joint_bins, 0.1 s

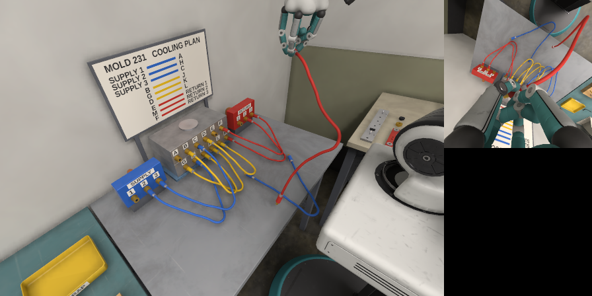R joints 19 -15 113 -1 75 -84, 424 -128 510, 13 -6 -99, 42 91 0, 16, tips 0 -7 146, -15 4 119, 8 19 149, -12 17 151, 21 7 91. Torso joints 774. Base. Camera 140 459 678, 57 -53 -63, -73 -68 -9

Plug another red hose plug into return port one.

120 128 134 129 123 118 2 128 128 128 128 128 128 128 128 128 128 128 128 128 128 128 128 128 128 128
